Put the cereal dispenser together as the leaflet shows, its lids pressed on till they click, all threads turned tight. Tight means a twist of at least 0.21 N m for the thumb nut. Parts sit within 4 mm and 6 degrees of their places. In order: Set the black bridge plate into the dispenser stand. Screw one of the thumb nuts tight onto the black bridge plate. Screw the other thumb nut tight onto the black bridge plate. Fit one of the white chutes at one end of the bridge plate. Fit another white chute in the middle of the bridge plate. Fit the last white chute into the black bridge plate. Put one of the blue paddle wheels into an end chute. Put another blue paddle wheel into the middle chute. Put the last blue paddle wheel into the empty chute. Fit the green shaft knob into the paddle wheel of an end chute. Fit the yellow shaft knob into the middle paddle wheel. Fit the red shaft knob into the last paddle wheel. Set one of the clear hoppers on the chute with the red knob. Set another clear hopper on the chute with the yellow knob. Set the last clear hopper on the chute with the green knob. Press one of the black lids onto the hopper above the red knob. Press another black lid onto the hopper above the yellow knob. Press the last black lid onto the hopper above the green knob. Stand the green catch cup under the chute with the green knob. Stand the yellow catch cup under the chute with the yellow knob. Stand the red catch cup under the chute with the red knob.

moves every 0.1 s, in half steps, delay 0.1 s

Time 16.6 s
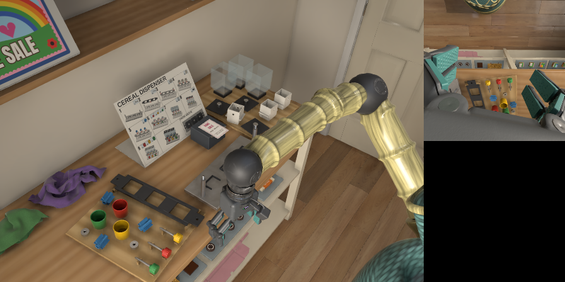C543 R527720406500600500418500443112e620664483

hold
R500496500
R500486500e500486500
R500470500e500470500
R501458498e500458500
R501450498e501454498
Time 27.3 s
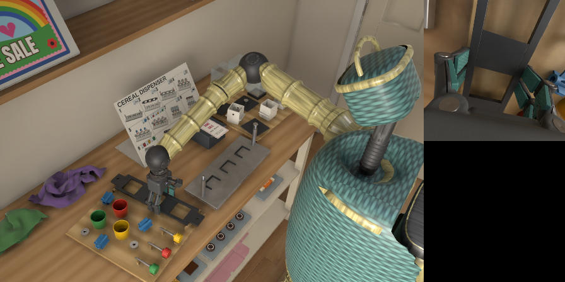C543 R467800492500600500449500414083e550697567

R501500498500500500490
R501500498500500500490
R500500500500500500490
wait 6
R499500497
hold
hold
hold
R500474500500506500500
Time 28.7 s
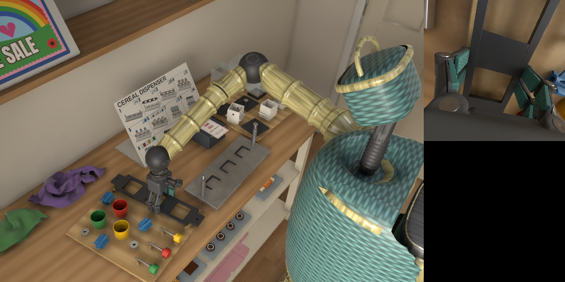C543 R467800492500600500449500414083e550697567

R502448501500514500500
R504430502500522500500e514464507
R509426504500530500500e520460509
R515426511500536500500e525456512
R522432515500536500500e534458518
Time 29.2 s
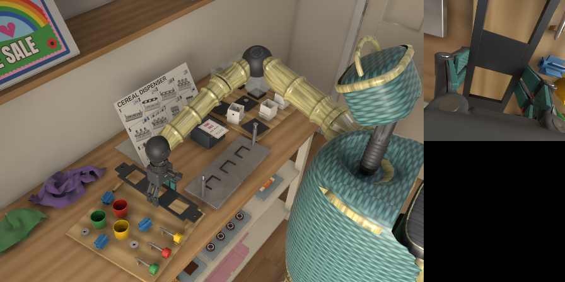C543 R468787492500600500436500423083e553689568

R529436518500536500500
R535442525500536500500
R541448530500536500500
R546456533501536498500
R552464535501536498500
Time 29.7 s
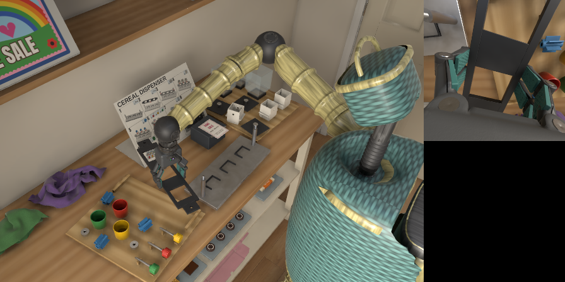C543 R477771498499600500413499450083e564678574

R555470537501536498500
R556478540500536500500
R557484542500536500500
R560490541501534498500
R560492541501536498500
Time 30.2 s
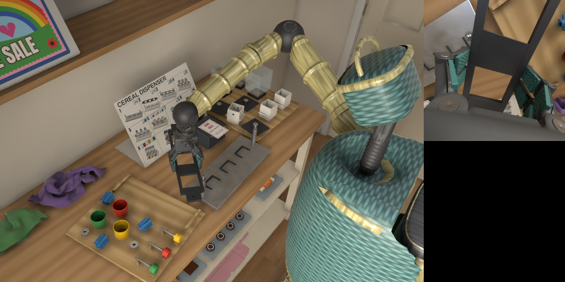C543 R492764508499600500402499483083e581671582

R558496541501536498500e568502530
R559500543501536498500e569506528
R559504543500536500500e570502524
R558506541500536500500
R559508539501534498500
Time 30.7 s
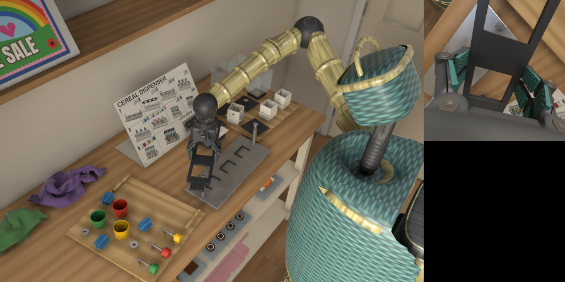C543 R508763520500600500401500517083e601671589

R559510539501534498500
R556512540500536500500
R556514540501536498500
R552514535501532498500
R542512528501526498500
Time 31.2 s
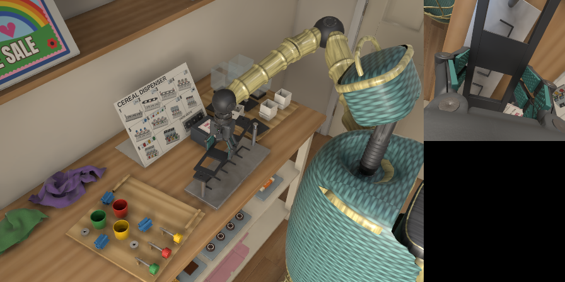C543 R524767531500600500413500549083e620673594

R524506516501514498500
hold
hold
hold
hold
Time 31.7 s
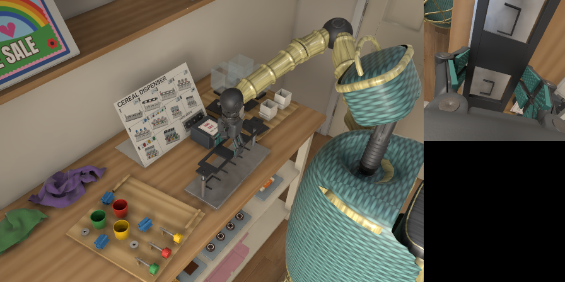C543 R530769535501600500419501559083e627674595

hold
R498516499e497516505
R498532499e493522506
R500534500
R501528498
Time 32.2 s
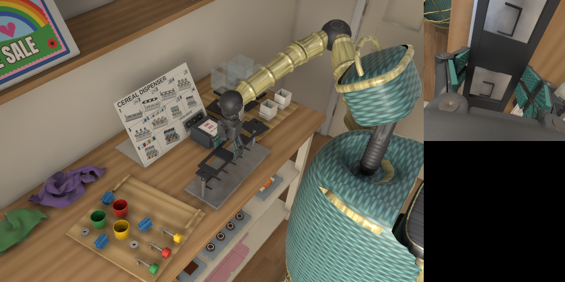C543 R530772535501600500419501559083e626677595

R501524498
R500522500
R500514500
hold
hold
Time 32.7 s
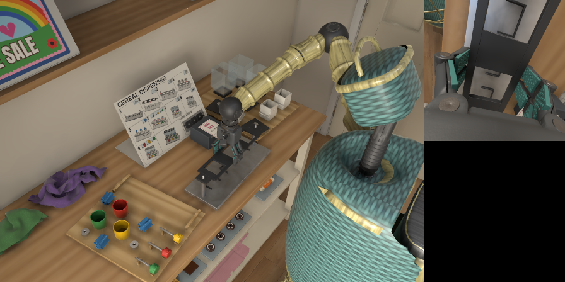C543 R530778535500600500419500559083e625679596

R501504498500500500517
hold
hold
hold
R497484496
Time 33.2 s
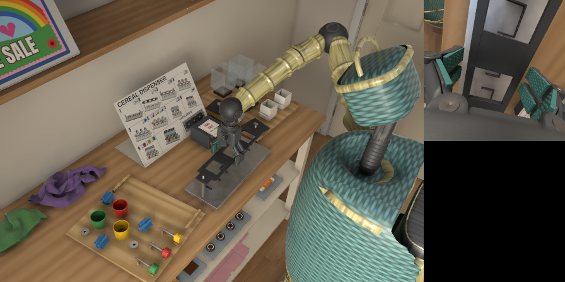C543 R530779535500600500419500559100e625680596

R493458492500496500500
R477446474500486500500
R452450447502474501500
R434464425501468498500e401470476
R428474418501466498500e392480471
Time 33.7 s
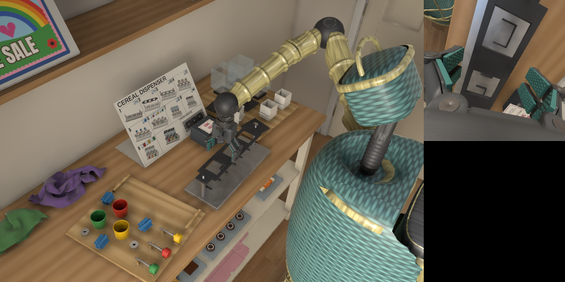C543 R523768527500600501412500548100e619673593

R427482419500464500500
R427486419499464502500
R427492419499464502460
R426498417500464500460
R426502417500464500460e397506452
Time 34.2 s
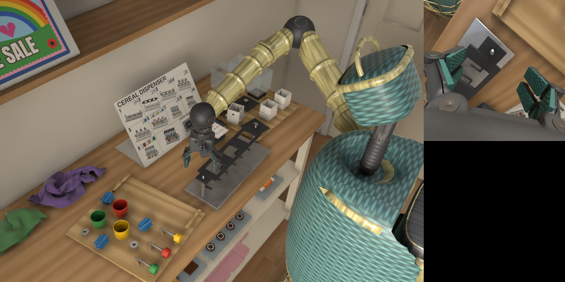C543 R503764505501600501401501516088e589669584

R428506418499464502465e403516452
R428512418497464501500
R427516419499464502500
R427518419499464502500
R430522423499464502500
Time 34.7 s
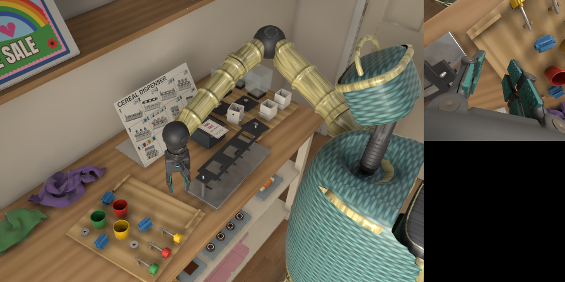C543 R483767483501600501402501482041e561672569

R432526424499464502500
R432530424499466502500
R430534423499466502500
R432540424501464503500
R431544426501464503500
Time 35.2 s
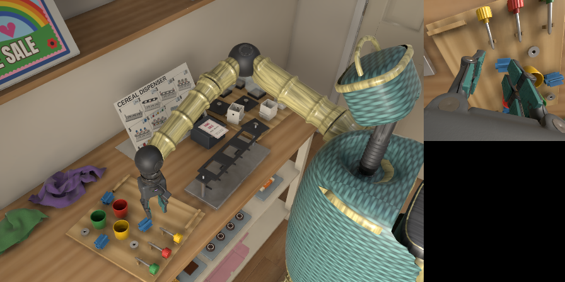C543 R464775462501600501413501450041e539680552

R434546429499464502500
R441544437499468502500
R454538452499474502500
R472526471501484503500
hold
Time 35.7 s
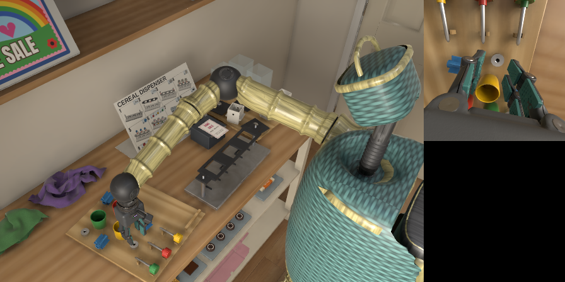C543 R448786445501600501431501427041e524691533

R498502499
R500500500499500502500
R500500500
R501514503
R502540505498502499500
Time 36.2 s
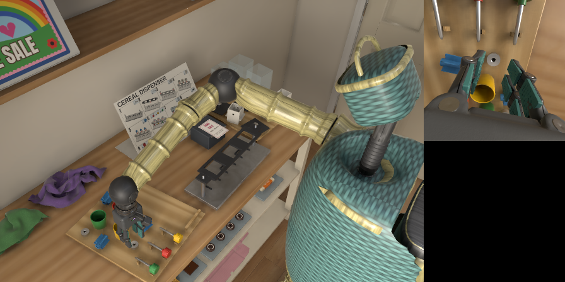C543 R447787445500600501432501426041e522692531

R503558504
R501560503
R501542498499500502500
R501518498
hold
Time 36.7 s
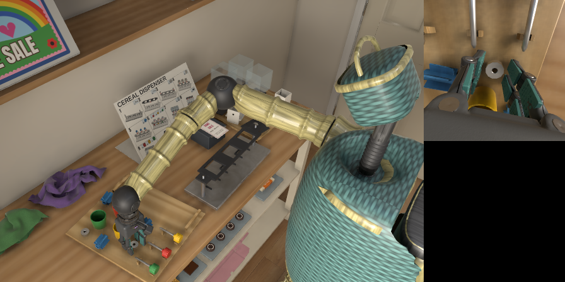C543 R448800445500600500432500427041e521700531

hold
R500500500500500500460
R500500500500500500460
R500500500500500500460
hold
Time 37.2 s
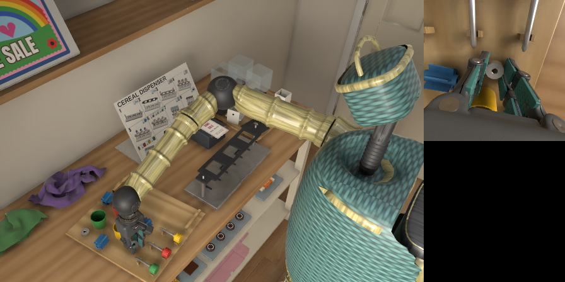C543 R448800445500600500432500427027e521700531

hold
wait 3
R505472504500496500500
R514446513500490500500
R531434532500484500500
R549438552500478500500
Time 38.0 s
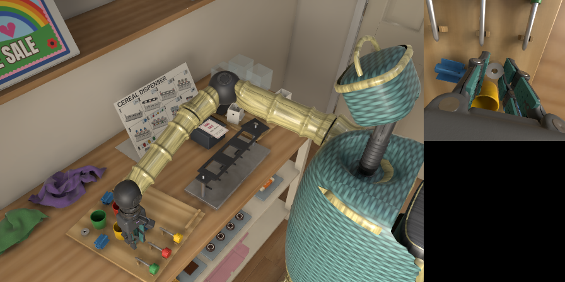C543 R450793447499600500435499424026e523696533

R558442565500474500500e555468576
R563450567499472497500e559472576
R563456567499472497500e563472574
R565458568501474498500
R568460572501474498500
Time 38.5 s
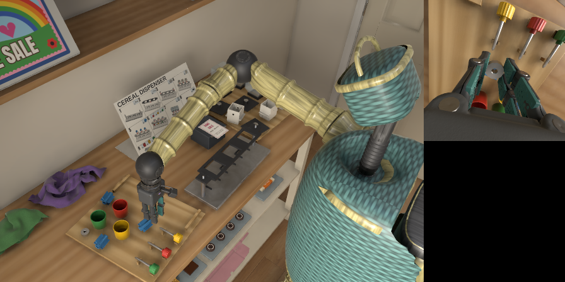C543 R466779464499600499456499410026e538687552

R567462573501474498500
R567464573501472498500
R568466572501472498500
R568468572501474498500
R569472574501474498500
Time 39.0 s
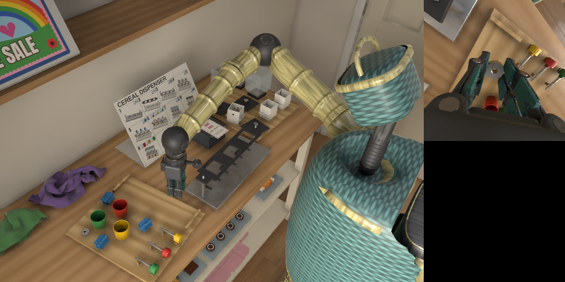C543 R485769483499600499480499402026e559680570

R569474574501474498500e591496556
R568478572501474498500e591502551
R556488559501478498500
R540496543501484498500
R519502520
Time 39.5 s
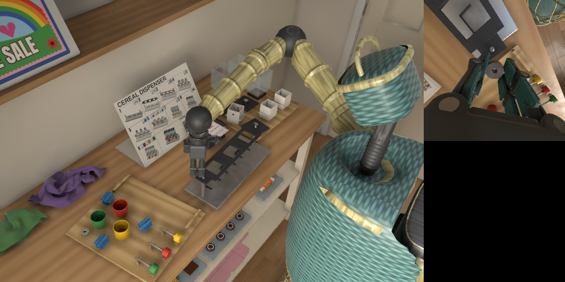C543 R502763501499600499502499400026e583679584

R506502507
R500500500
hold
R503500499
R512512499
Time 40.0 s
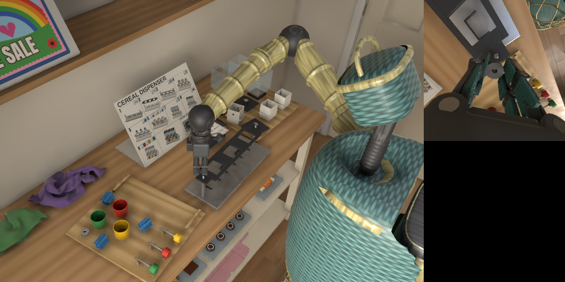C543 R503764503500600499503499400026e587679586

R518524500
R513526500
R504524500
R501520498
R499518497
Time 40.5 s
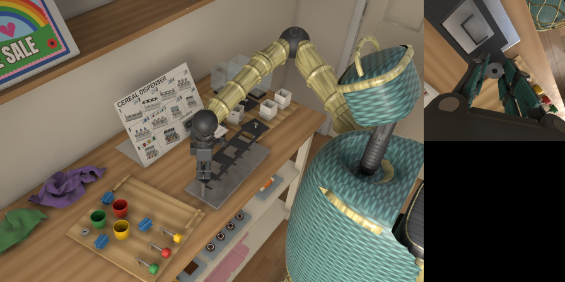C543 R506770503500600499503499400026e587681587

R500510500
hold
hold
R500500500500542500500
R500502500500586500500e500496500
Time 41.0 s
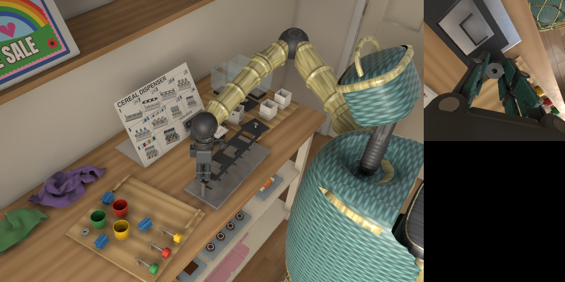C543 R506771503500600499500499400026e587682587

R500502500500602500500
R501502498500602500500
R501502498500604500500e499492497
R501502498498604499500
R501502498498602499500
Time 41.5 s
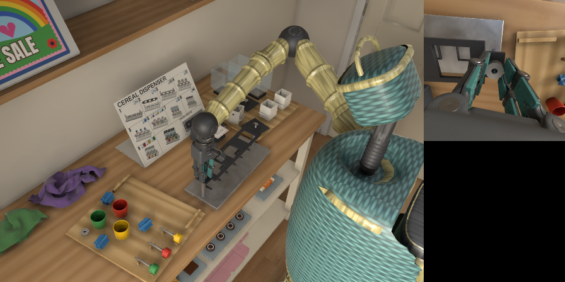C543 R506771503500600500418499442026e587680586

R501502498498602499500e496490494
R499502497500602500500
R499502497498604499500e499492497
R499502497498604499500
R497502496498602499500
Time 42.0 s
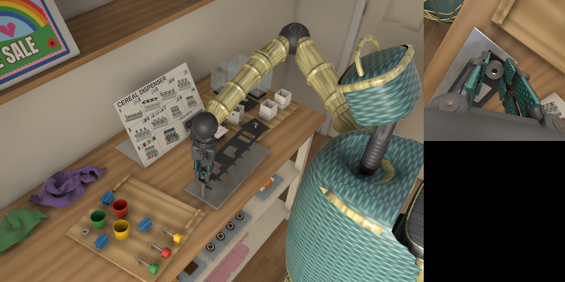C543 R506771503500600500406500535026e586676585

R497502496498602499500e499490497
R497502496500604500500
R497502496498604499500e499490497
R497502496498604499500
R496502498500602500500
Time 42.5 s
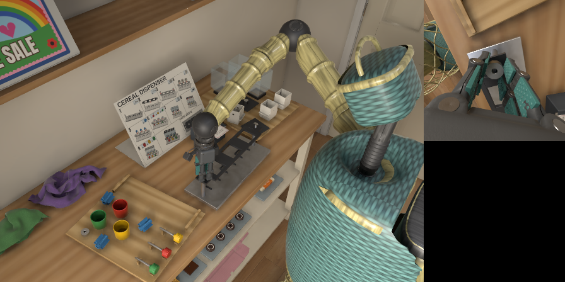C543 R507771503500600500476500597026e586672584

R496502498500602500500e496488494
R498502499498604499500
R498502499497604501500
R498502499500604500500e497484492
R498502499500602500500
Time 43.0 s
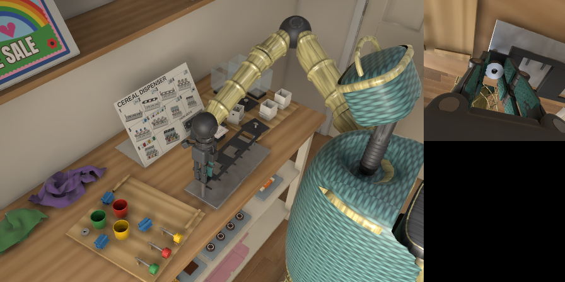C543 R507771503500600500566500575026e585668582

R498502499500602500500
R498502499500604500500e497482492
R498502499500604500500
R498502499498604499500
R498502499498602499510e496480489
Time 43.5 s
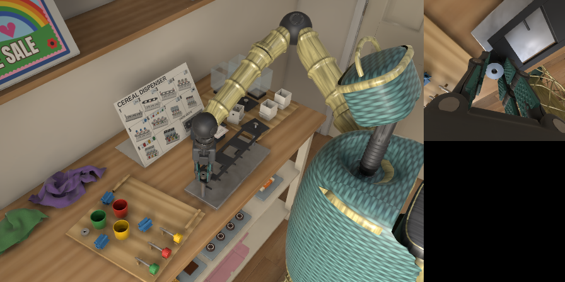C543 R506771503500600500599500488026e584663579

R498502499500574500500
R498502499500532500500
hold
hold
hold
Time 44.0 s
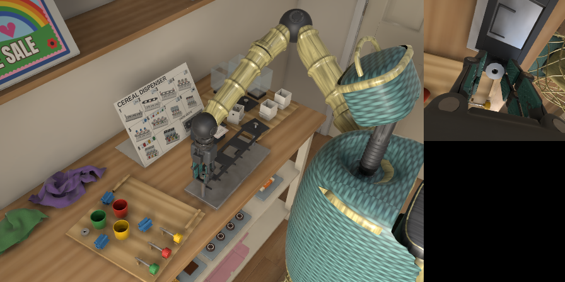C543 R506772503500600499585500448036e584660578

hold
R500498500500456500500
R500498500500412500500e505522513
R500500500502396501500
R500502500502398501500
R501500498500396500500e505526513
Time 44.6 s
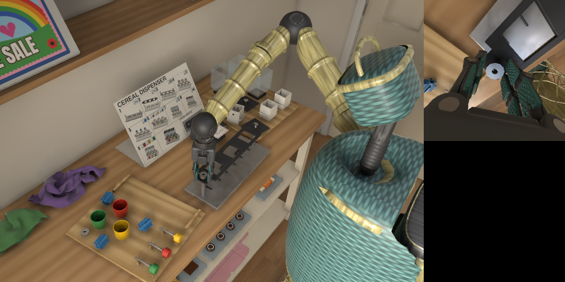C543 R506772503500600499600500497036e584663579

R501500498500396500500
R500500500500396500500
R500500500500396500500
R501500498499396502500e505522509
R500500500499396502500
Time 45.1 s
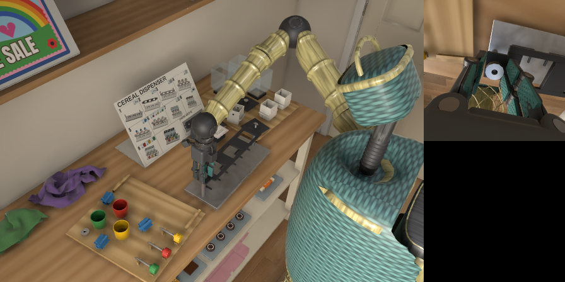C543 R506772503500600499558500581036e585668582

R499500502500396500500
R500500500502396501500e501518507
R499500497502396501500
R501500498500396500500
R500500500500396500500
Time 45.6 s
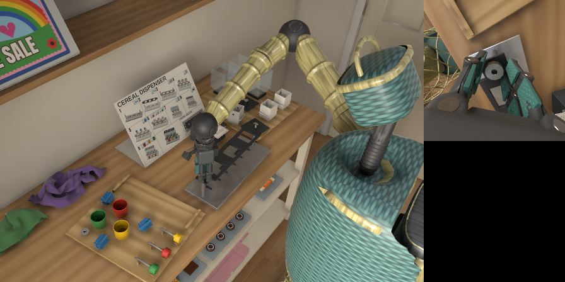C543 R506772503500600500465500594036e586673584

R500500500500396500500e503518508
R500500500500396500500
R500500500500396500500
R498500499499396502500e501514503
R499500497499396502500
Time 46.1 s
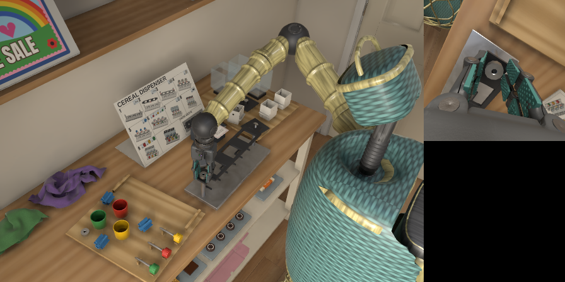C543 R506772503500600499403500523036e586677585

R500500500502396501500e502516505
R502500501502396501500
R501500498500396500500
R499498497500396500500
R498500499502396501500e500514504
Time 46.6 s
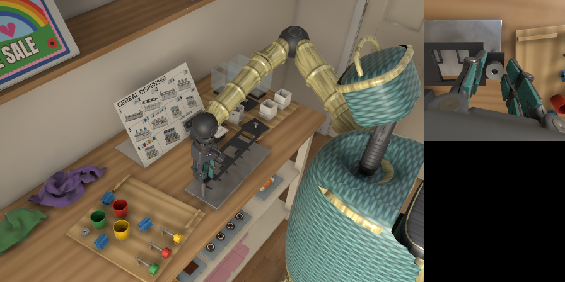C543 R506772503500600499426499433036e587680586

R500500500502396501500
R502500501500396500500
R501500498500398500500e501512503
R499500497500396500500
R498500499500404500500
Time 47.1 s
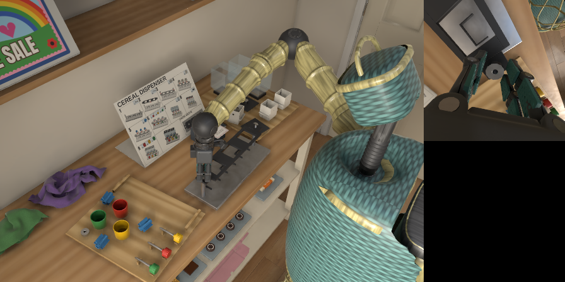C543 R506772503500600499515499401036e587683587

R500500500500440500500
R503500499500478500500
hold
R500500500500500500482
hold
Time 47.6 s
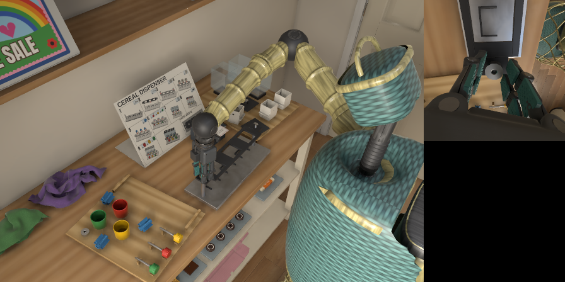C543 R506772503500600499558499418036e587684588

hold
hold
hold
hold
R498500499500544500490e498500499
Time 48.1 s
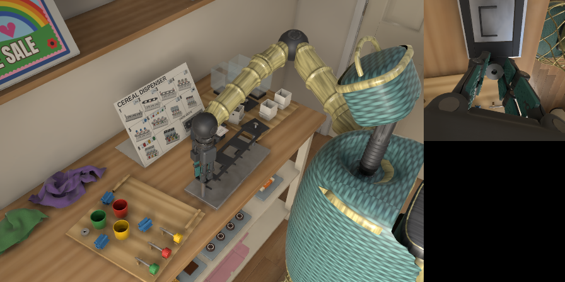C543 R506772503500600499558499418026e587684588

R498500499500588500500
R498500499500604500500e499492497
R498500499500604500500
R498500499500604500500
R498500499500606500500e495492496
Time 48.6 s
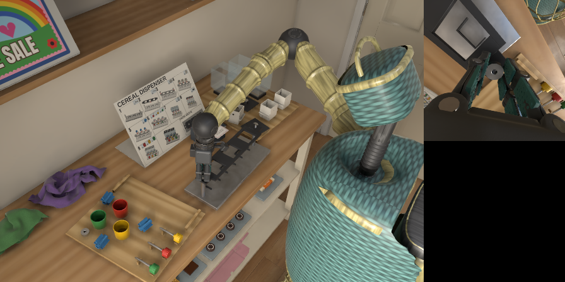C543 R506772503500600499481499402026e587682587

R498500499500606500500
R498500499498604499500
R498500499498604499500e499492497
R498500499498604499500
R498500499498604499500
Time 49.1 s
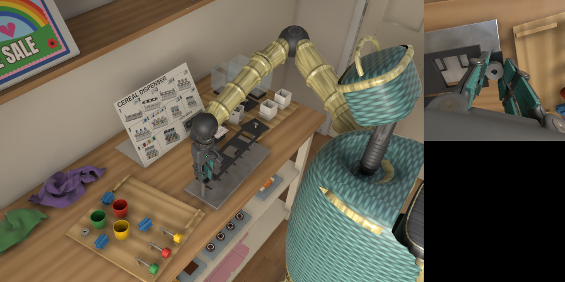C543 R506772503500600500408499461026e586679586

R498500499498606499500e501490498
R498500499498604499500
R498500499498604499500
R498500499498606499500e501490498
R498500499498604499500
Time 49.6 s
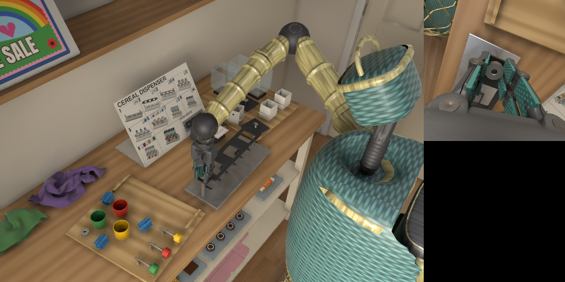C543 R506772503499600500417500556026e586676585

R498500499498604499500
R498500499498606499500e498488495
R498500499498604499500
R498500499498604499500
R498500499498606499500e501490498
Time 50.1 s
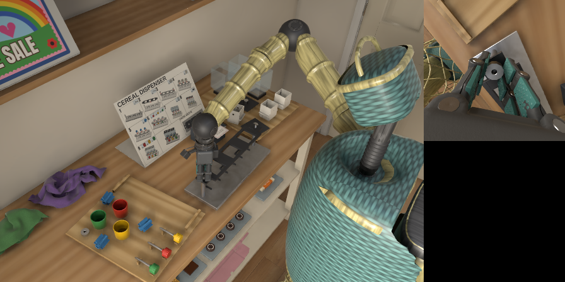C543 R506772503500600500499500600026e585672583

R498500499498604499500
R498500499497604501500
R499500497497604501500
R499500497497604501500e501486494
R499500497498604499500
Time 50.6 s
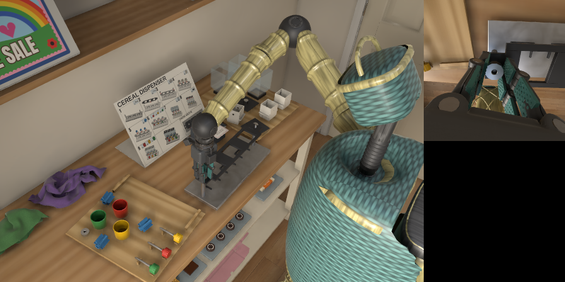C543 R506772503500600500583500556026e584667581

R499500497498604499500e500488496
R499500497499604502500
R499500497500604500511
R499500497500578500500
R499500497499534502500
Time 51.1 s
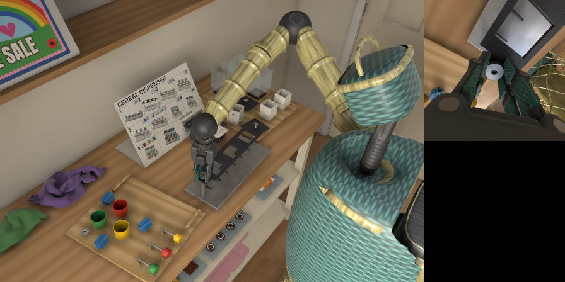C543 R506772503500600500593500464031e584662579

R500498500
hold
R500500500500500500500
hold
hold
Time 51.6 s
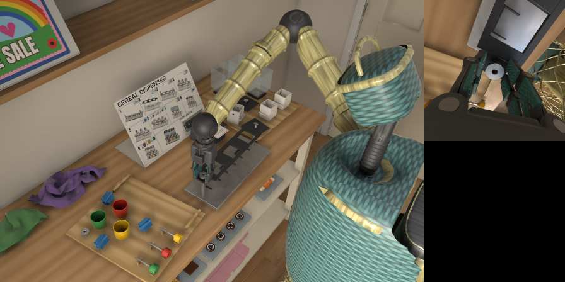C543 R506772503499600499590500457037e584661578

hold
R500500500500456500500e503516508
R500500500500412500500
R500500500500396500500
R500500500500396500500
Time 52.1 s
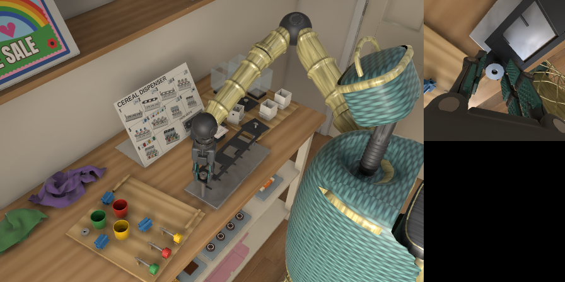C543 R506772503500600499600500497037e584663580

R501500498502396501500e500524509
R499500497502394501500
R500500500500396500500
R500500500500396500500
R500500500499396502500e505520509
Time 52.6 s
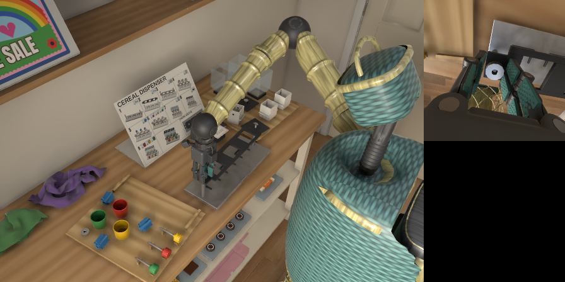C543 R506772503500600500558500582037e585668582

R500500500500396500500
R500500500500396500500e503520508
R499500497500396500500
R500500500502398501500
R500498500501396503500e504516506
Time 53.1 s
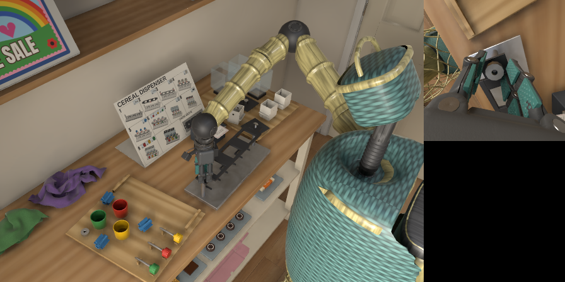C543 R506772503500600499464501593037e585673584

R501498498500396500500
R500500500500396500500
R498502499500394500500e503516508
R500500500500396500500
R500500500500396500500
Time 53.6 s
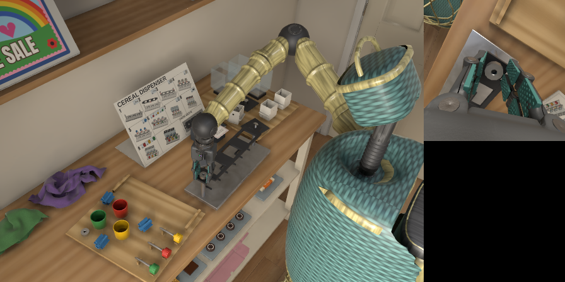C543 R506772503500600499402500522037e586677585

R500500500502396501500
R501500498502396501500e502516505
R501500498500396500500
R500500500500396500500
R500498500500396500500
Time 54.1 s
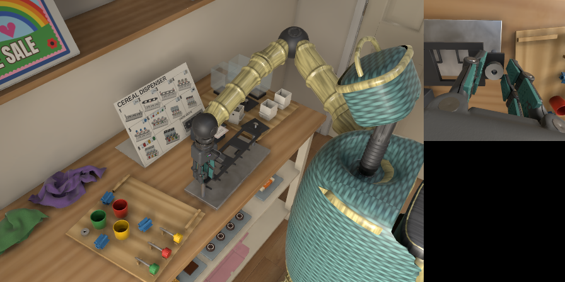C543 R506772503500600499427499432037e586681586

R499500497500394500500e502514505
R498500499500394500500
R500502500502396501500
R500500500501396503500e503510504
R501498498500396500500
